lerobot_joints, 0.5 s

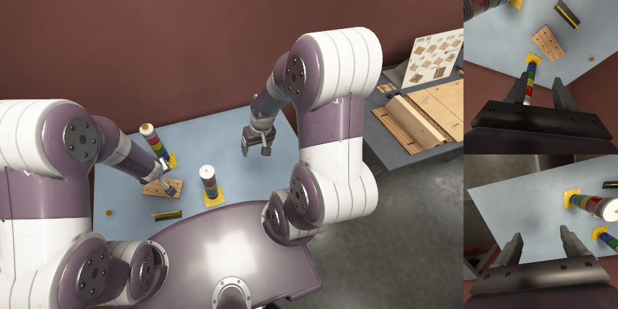R joints 5 -2 34 119 0 28 -5, 330 -215 392, 0 0 -100, 0 100 0, 76. L joints -17 0 45 123 56 -15 -24, 366 148 350, 39 11 -91, -29 96 -1, 50. Torso joints 880. Base. Camera 5 -21 999, 47 -15 -87, -30 -95 0
{"right_j1.pos": 5.4, "right_j2.pos": -1.9, "right_j3.pos": 34.4, "right_j4.pos": 119.0, "right_j5.pos": -0.1, "right_j6.pos": 28.1, "right_j7.pos": -5.2, "right_grip.pos": 80, "left_j1.pos": -16.6, "left_j2.pos": -0.1, "left_j3.pos": 44.6, "left_j4.pos": 123.2, "left_j5.pos": 56.4, "left_j6.pos": -15.0, "left_j7.pos": -24.5, "left_grip.pos": 54, "t1.pos": 880.4, "forward.pos": 0.0, "left.pos": 0.0, "turn_left.pos": 0.0}

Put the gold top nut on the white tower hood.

{"right_j1.pos": 5.3, "right_j2.pos": 0.0, "right_j3.pos": 30.5, "right_j4.pos": 121.2, "right_j5.pos": -0.3, "right_j6.pos": 28.0, "right_j7.pos": -4.9, "right_grip.pos": 80, "left_j1.pos": 11.7, "left_j2.pos": -0.9, "left_j3.pos": 65.9, "left_j4.pos": 98.3, "left_j5.pos": 33.6, "left_j6.pos": -2.4, "left_j7.pos": -29.7, "left_grip.pos": 54, "t1.pos": 876.6, "forward.pos": 0.0, "left.pos": 0.0, "turn_left.pos": 0.0}
